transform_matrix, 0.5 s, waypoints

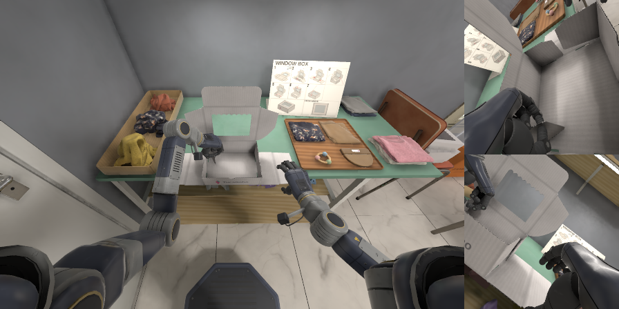R 448 -195 61, 61 11 -79, 78 13 62, 71, tips 15 4 124, 21 90 125, 4 90 125, -13 91 122, -27 92 108. L 577 82 45, 12 5 -99, -47 88 -1, 0, tips 18 -38 106, 20 -50 107, 6 -45 62, -10 -43 56, -22 -42 51. Base. Head 0 49. Camera 110 -1 586, 66 0 -75, 0 -100 0
right matrix: -0.172 0.776 0.607 0.448 0.985 0.134 0.108 -0.195 0.002 0.617 -0.787 0.061; gripper: 0.071; thumb: 0.015 0.004 0.124; index: 0.021 0.090 0.125; middle: 0.004 0.090 0.125; ring: -0.013 0.091 0.122; little: -0.027 0.092 0.108
left matrix: -0.874 -0.470 0.122 0.577 -0.467 0.883 0.054 0.082 -0.133 -0.010 -0.991 0.045; gripper: 0.000; thumb: 0.018 -0.038 0.106; index: 0.020 -0.050 0.107; middle: 0.006 -0.045 0.062; ring: -0.010 -0.043 0.056; little: -0.022 -0.042 0.051
base: 0.000 0.000 0.000
head: 0.001 0.849

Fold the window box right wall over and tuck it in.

right matrix: -0.173 0.776 0.606 0.477 0.985 0.134 0.109 -0.240 0.004 0.616 -0.788 0.008; gripper: 0.072; thumb: 0.015 0.003 0.124; index: 0.021 0.091 0.125; little: -0.027 0.092 0.109
left matrix: -0.876 -0.468 0.115 0.576 -0.465 0.884 0.054 0.082 -0.126 -0.006 -0.992 0.038; thumb: 0.018 -0.052 0.098; index: 0.022 -0.035 0.096; middle: 0.006 -0.045 0.063; ring: -0.010 -0.041 0.057
